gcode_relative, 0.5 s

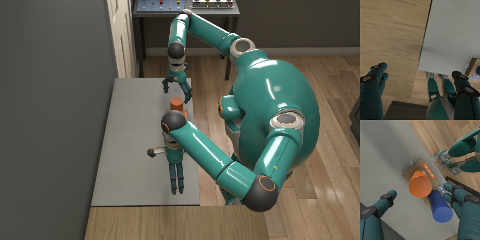R 334 -199 169, -1 0 -100, -74 67 0, 96, tips 0 -57 146, 12 56 147, -12 56 147. L 420 255 228, 0 0 -100, 0 -100 0, 126, tips 0 75 145, 12 -74 147, -12 -74 147. Base. Camera 521 887 1119, -13 -69 -71, -98 17 1

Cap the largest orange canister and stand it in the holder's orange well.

T1 G91 G1 X-36.0 Y4.9 Z52.4 A0.0 B0.0 C0.0 S99.6
